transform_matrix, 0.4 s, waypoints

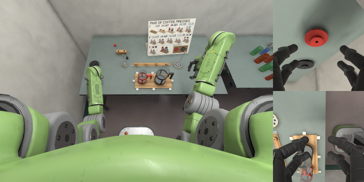R 483 -374 261, 0 0 -100, -100 0 0, 37, tips 18 -26 146, 18 27 146, -18 27 146, -18 -27 146. L 549 353 85, 36 36 -86, -53 84 13, 84, tips 18 50 147, 18 -50 147, -18 -50 147, -18 50 147. Base. Head 0 66. Camera 93 0 856, 40 0 -91, 0 -100 0
right matrix: -0.001 -1.000 0.002 0.483 -1.000 0.001 0.005 -0.374 -0.005 -0.002 -1.000 0.261; gripper: 0.037; thumb: 0.018 -0.026 0.146; index: 0.018 0.027 0.146; middle: -0.018 0.027 0.146; ring: -0.018 -0.027 0.146
left matrix: -0.767 -0.534 0.356 0.549 -0.415 0.836 0.359 0.353 -0.490 0.127 -0.862 0.085; gripper: 0.084; thumb: 0.018 0.050 0.147; index: 0.018 -0.050 0.147; middle: -0.018 -0.050 0.147; ring: -0.018 0.050 0.147
base: 0.000 0.000 0.000
head: 0.000 1.152

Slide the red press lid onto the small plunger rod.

right matrix: -0.001 -1.000 0.003 0.483 -1.000 0.001 0.005 -0.374 -0.005 -0.003 -1.000 0.261; middle: -0.018 0.027 0.147
left matrix: -0.581 -0.705 0.406 0.558 -0.579 0.709 0.403 0.358 -0.572 -0.001 -0.821 0.074; middle: -0.018 -0.051 0.147
head: 0.001 1.150
